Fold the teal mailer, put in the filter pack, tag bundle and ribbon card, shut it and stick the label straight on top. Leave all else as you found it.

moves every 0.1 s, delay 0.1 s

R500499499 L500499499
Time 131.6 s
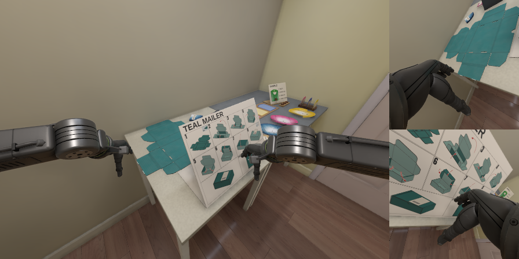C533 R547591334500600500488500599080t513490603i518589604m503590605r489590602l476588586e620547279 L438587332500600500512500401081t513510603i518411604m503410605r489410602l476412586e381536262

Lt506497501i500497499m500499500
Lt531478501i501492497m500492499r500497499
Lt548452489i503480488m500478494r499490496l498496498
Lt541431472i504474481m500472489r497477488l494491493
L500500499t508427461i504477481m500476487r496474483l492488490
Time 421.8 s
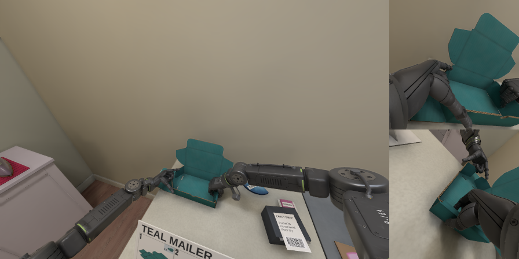C533 R524655342509600497405509530008t512524605i514550604m505539555r492536547l482534543e599577302 L475648358593538497495505400081t510525595i518403601m505461565r491466556l482467550e408613268

L499506495495501500500t503497502
L499506494495500500500t502501499
L500506494496500500500t500502499
Lt498503498
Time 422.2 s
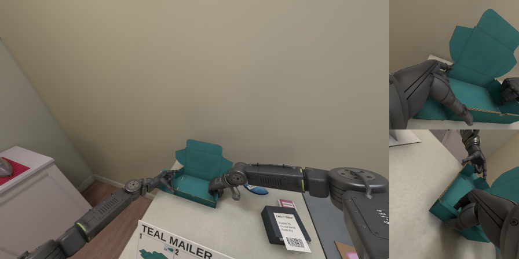C533 R524655342509600497405509530008t512523605i514550604m505539555r492536547l482534543e599577302 L474649357593537495495499400078t513522598i519404601m505460565r491466556l482467550e407613269

Lt497503498
hold
Rt501513497
hold
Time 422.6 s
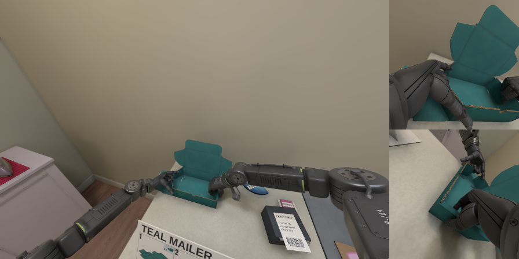C533 R524655342509600497405509530009t512523605i514550604m505539555r492536547l482534543e599577302 L474650356593537494495497400081t510526596i519404601m505460565r491466556l482467550e407612269

L502501497505501498500
L502501497510501497500
L501501497514500495500
L500501497514499495500
L500501498511499496500
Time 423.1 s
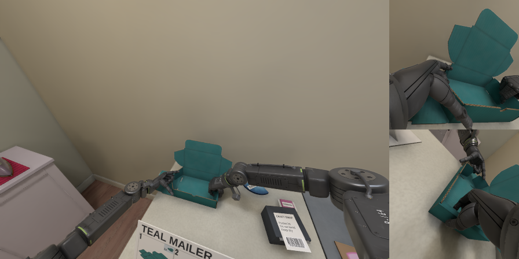C533 R524655342509600497405509530009t512523605i514550604m505539555r492536547l482534543e599577302 L474650356594535498494509401081t510526596i519404601m505460565r491466556l482467550e411617266

L500501498
hold
Rt502513497 L500501498500500500500
hold
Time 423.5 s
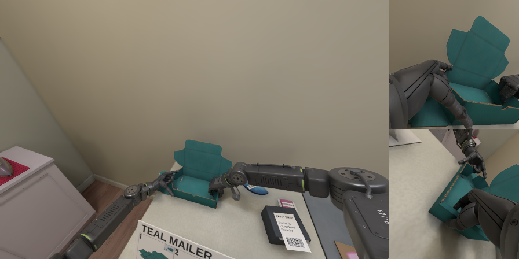C533 R524655342509600497405509530009t512523605i514550604m505539555r492536547l482534543e599577302 L474650356594533501495516401081t510526596i519404601m505460565r491466556l482467550e413619264

hold
Li501493496
hold
Li501494496
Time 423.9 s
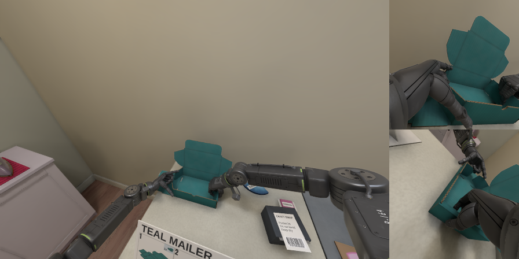C533 R524655342509600497405509530009t512523605i514550604m505539555r492536547l482534543e599577302 L474650356594533500495516401081t510526596i519402600m505460565r491466556l482467550e413619265

Li501494496
Li501494496
hold
Li500495496
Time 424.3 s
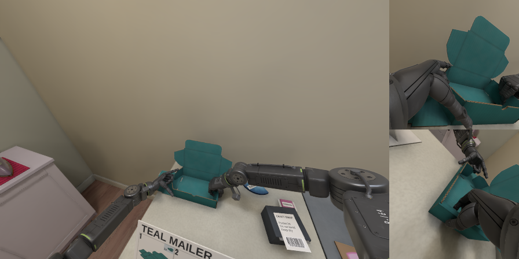C533 R524655342509600497405509530009t512523605i514550604m505539555r492536547l482534543e599577302 L474650356594533500495516401081t510526596i520395596m505460565r491466556l482467550e413619265

Li500496497
hold
hold
L500501499497502501500e497493507
L500501498494504502500
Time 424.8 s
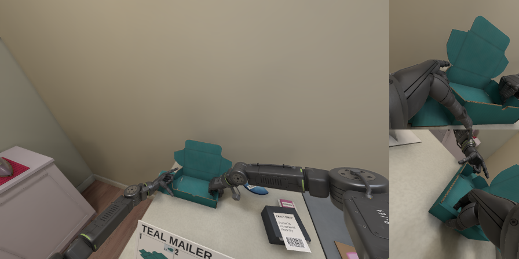C533 R524655342509600497405509530009t512523605i514550604m505539555r492536547l482534543e599577302 L474650356594533500495516401081t510526596i520390593m505460565r491466556l482467550e413619265

L499501497492504502500
L499501496492503502500
L499502495492502502500
L500502494493502502500
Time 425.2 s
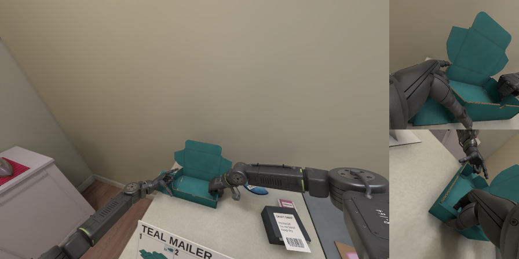C533 R524655342509600497405509530009t512523605i514550604m505539555r492536547l482534543e599577302 L474650356593535494490509401081t510526596i520390593m505460565r491466556l482467550e410616267

L500502495495501501500
L500502496497500501500
Li500499499
Li500497497
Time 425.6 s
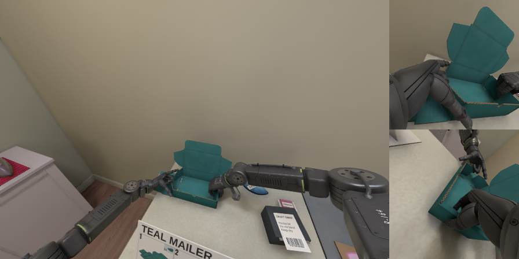C533 R524655342509600497405509530009t512523605i514550604m505539555r492536547l482534543e599577302 L473650355593536490489502401081t510526596i521390592m505459565r491466556l482467550e408614269

L501503497i500495495
Ri500502500 Li499495495
Rt501509498i499502500
Li500499500
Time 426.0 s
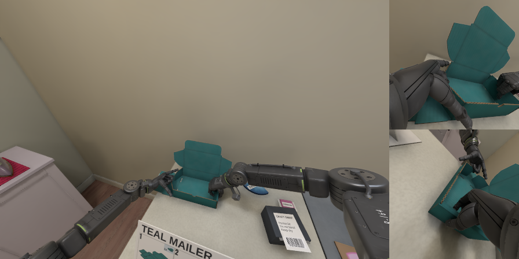C533 R524655342509600497405509530009t512523605i514551604m505539555r492536547l482534543e599577302 L473650355592537491489502401081t510526596i520388591m505459565r491466556l482467550e408613269

Ri499502500 Li500501501
Li500503502
hold
Rt501508499i500502500
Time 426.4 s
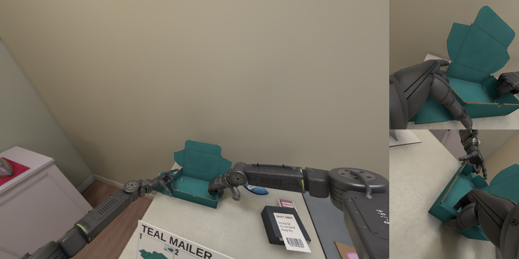C533 R524655342509600497405509530011t512522605i513553604m505539555r492536547l482534543e599577302 L473650355592537491489502401081t510526596i520390592m505459565r491466556l482467550e408613269

hold
hold
Ri500502500
hold
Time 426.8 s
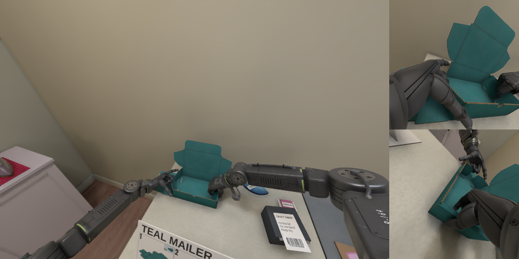C533 R524655342509600497405509530012t512522606i513555604m505539555r492536547l482534543e599577302 L473650355592537491489502401081t510526596i520390592m505459565r491466556l482467550e408613269

hold
Ri499502500
hold
hold
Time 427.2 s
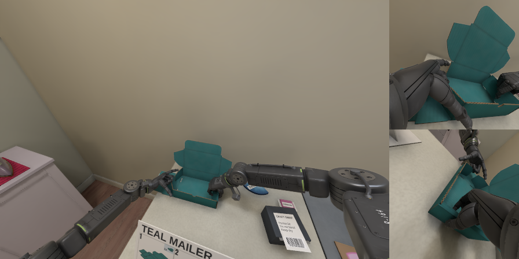C533 R524655342509600497405509530013t512522606i513557604m505539554r492536547l482534543e599577302 L473650355592537491489502401081t510526596i520390592m505459565r491466556l482467550e408613269

hold
L501502497505500497500
L501502497510502496500
L501503497510507496500
L501503498506512498500
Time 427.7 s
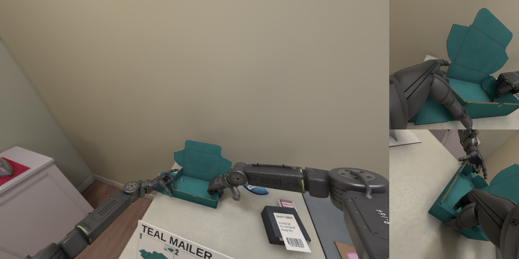C533 R524655342509600497405509530014t512522606i512558604m505539554r492536547l482534543e599577302 L474650355593536492488507401081t510526596i520391592m505459565r491466556l482467550e410615268

L500502498502511499500
L500502498
hold
hold
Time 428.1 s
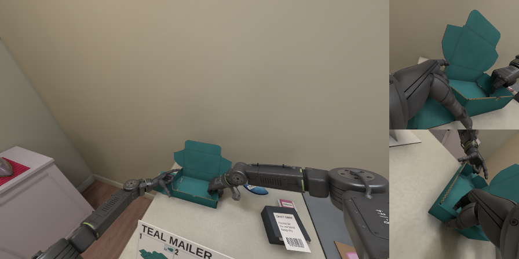C533 R524655342509600497405509530014t512522606i512558604m505539554r492536547l482534543e599577302 L473650355592535483477513403081t510526596i520391592m505460565r491466556l482467550e413615271

L500502498497499500500
L500502498495498501500
L500502497491498502500
L500502495490498502500
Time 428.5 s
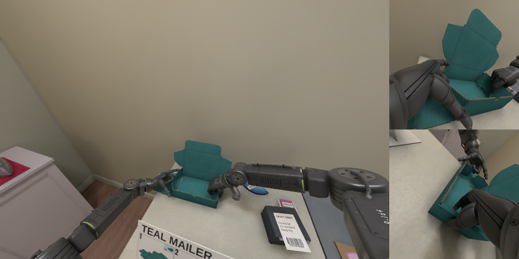C533 R524655342509600497405509530014t512522606i512558604m505539554r492536547l482534543e599577302 L473650355592535483478509403081t510526596i520391592m505460565r491466556l482467550e413615271

L500502495492499501500
hold
Ri500502500 L501502496498500500500i500502502
Li499504504
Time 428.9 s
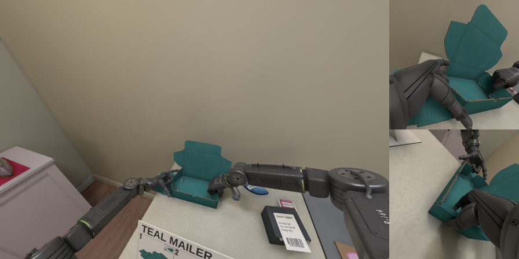C533 R524655342509600497405509530014t512522606i512558604m505539554r492536547l482534543e599577302 L473650354592535481479502402081t510526596i521390592m505459565r491466556l482467550e411613271

Li498505504
Ri500502500 Li496504503
Li495501500
Li494495495
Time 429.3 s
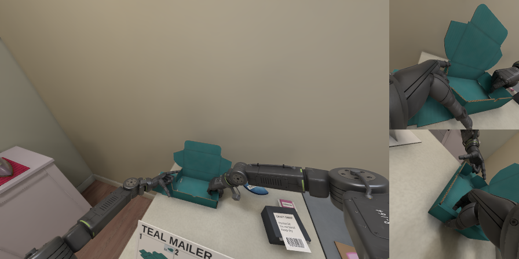C533 R524655342509600497405509530015t512521606i512561604m505539554r492536547l482534543e599577302 L473650354592535481479501402081t510526596i522393595m505460565r491466556l482467550e410613271

Li494505503
Li494507504
hold
Ri499502499 Li496500500
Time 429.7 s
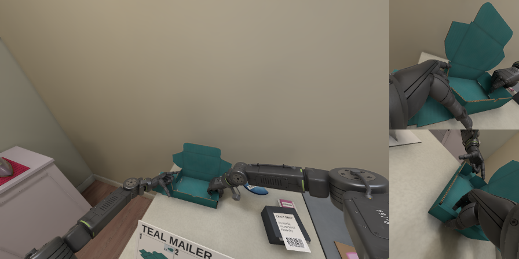C533 R524655342509600497405509530016t512521606i512562604m505539554r492536548l482534543e599577302 L473650354592535481479502402081t510526596i519399599m505460565r491466556l482467550e410613271

Li496493495
L501503498i496492494m500502500
Ri500499499
L501503498i497496497
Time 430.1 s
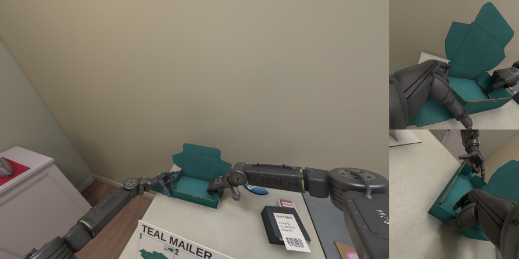C533 R524655342509600497405509530017t512521606i512563603m505539554r492536548l482534543e599577302 L473650354592535481479502402081t510526596i519396597m505460565r491466556l482467550e410613271

hold
hold
hold
Li496499499
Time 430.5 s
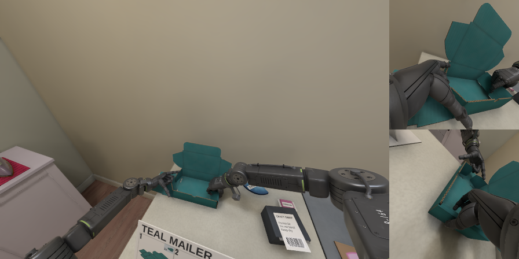C533 R524655342509600497405509530016t512521606i512562602m505539554r492536548l482534543e599577302 L473650354592535481479502402081t510526596i519394595m505460565r491466556l482467550e410613271

Li498509505
Li498513507
Li497510505
Li498498499
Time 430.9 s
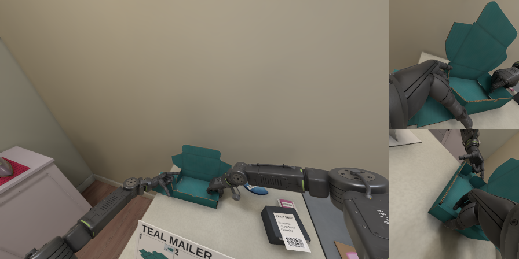C533 R524655342509600497405509530016t512521606i512562602m505539554r492536548l482534543e599577302 L473650354592535481479502402081t510526596i519405602m505460565r491466556l482467550e410613271

Li499503501m500501501
hold
hold
Li500502501
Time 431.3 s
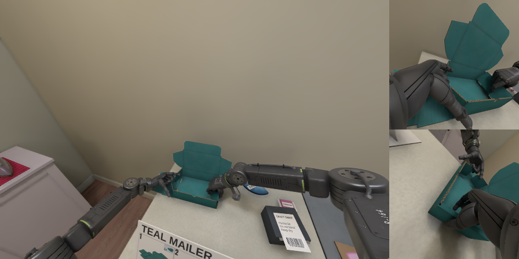C533 R524655342509600497405509530016t512521606i512562602m505539554r492536548l482534543e599577302 L473650354592535481479501402078t510526596i517409603m505460565r491466556l482467550e410613271

Lm501500500
hold
hold
L501502497495500501500m500501500
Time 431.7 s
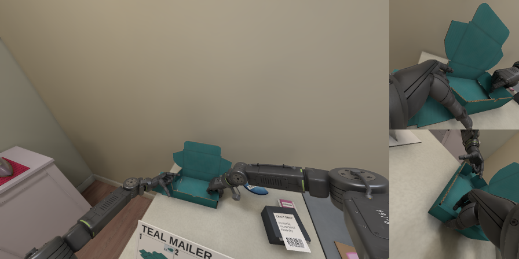C533 R524655342509600497405509530016t512521606i512562602m505539554r492536548l482534543e599577302 L473650354592535481479501402078t510526596i517410604m505460565r491466556l482467550e410613271

L501502497491500502500
L500502496488500503500
L500502496487500503500
hold
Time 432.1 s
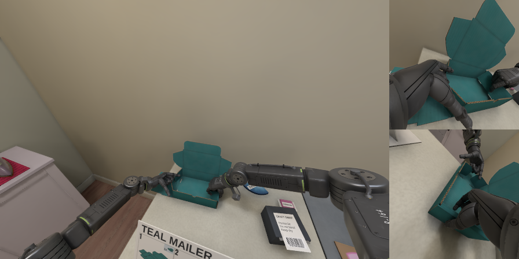C533 R524655342509600497405509530016t512521606i512562602m505539554r492536548l482534543e599577302 L473650354591536477479491403078t510526596i517411604m505460565r491466556l482467550e409611272

hold
hold
hold
L501502497504500498500
L501502497510501496500e507508497
